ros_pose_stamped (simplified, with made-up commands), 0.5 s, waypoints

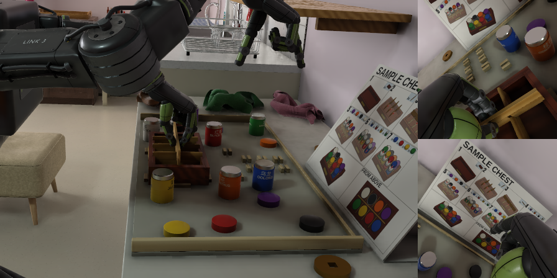R 580 -182 1072, 0 0 -100, 100 0 0, 72, tips 15 -12 123, 15 105 124, 6 43 75, -10 40 66, -21 39 60. L 423 -31 859, 2 2 -100, -100 -2 -2, 1, tips 15 -38 124, 24 -53 125, 6 -54 125, -10 -43 56, -22 -42 51. Base. Camera 347 -1031 1208, 14 94 -32, 99 -12 6
right_pose: {position: {x: 0.5796, y: -0.1821, z: 1.0718}, orientation: {x: -0.707, y: -0.707, z: 0.001, w: 0.001}}
right_gripper: {position: 0.0716}
right_thumb: {thumb_x: 0.0151, thumb_y: -0.0123, thumb_z: 0.1230}
right_index: {index_x: 0.0151, index_y: 0.1054, index_z: 0.1237}
right_middle: {middle_x: 0.0060, middle_y: 0.0433, middle_z: 0.0746}
right_ring: {ring_x: -0.0103, ring_y: 0.0399, ring_z: 0.0659}
right_little: {little_x: -0.0214, little_y: 0.0388, little_z: 0.0596}
left_pose: {position: {x: 0.4232, y: -0.0314, z: 0.8586}, orientation: {x: -0.713, y: 0.701, z: 0.001, w: 0.015}}
left_gripper: {position: 0.0009}
left_thumb: {thumb_x: 0.0150, thumb_y: -0.0377, thumb_z: 0.1239}
left_index: {index_x: 0.0240, index_y: -0.0533, index_z: 0.1252}
left_middle: {middle_x: 0.0059, middle_y: -0.0539, middle_z: 0.1252}
left_ring: {ring_x: -0.0097, ring_y: -0.0432, ring_z: 0.0555}
left_little: {little_x: -0.0219, little_y: -0.0417, little_z: 0.0507}
base: {forward: 0.0000, left: 0.0000, turn_left: 0.000}

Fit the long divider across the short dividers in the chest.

right_pose: {position: {x: 0.5797, y: -0.1821, z: 1.0718}, orientation: {x: -0.707, y: -0.707, z: 0.001, w: 0.001}}
right_gripper: {position: 0.0719}
right_thumb: {thumb_x: 0.0149, thumb_y: -0.0119, thumb_z: 0.1231}
right_index: {index_x: 0.0154, index_y: 0.1057, index_z: 0.1242}
right_middle: {middle_x: 0.0060, middle_y: 0.0438, middle_z: 0.0746}
right_ring: {ring_x: -0.0104, ring_y: 0.0400, ring_z: 0.0658}
right_little: {little_x: -0.0209, little_y: 0.0387, little_z: 0.0600}
left_pose: {position: {x: 0.4230, y: -0.0328, z: 0.8472}, orientation: {x: -0.713, y: 0.701, z: 0.001, w: 0.015}}
left_gripper: {position: 0.0000}
left_thumb: {thumb_x: 0.0161, thumb_y: -0.0461, thumb_z: 0.1217}
left_index: {index_x: 0.0227, index_y: -0.0482, index_z: 0.1233}
left_middle: {middle_x: 0.0056, middle_y: -0.0488, middle_z: 0.1227}
left_ring: {ring_x: -0.0098, ring_y: -0.0435, ring_z: 0.0554}
left_little: {little_x: -0.0216, little_y: -0.0417, little_z: 0.0506}
base: {forward: -0.0001, left: 0.0001, turn_left: 0.000}
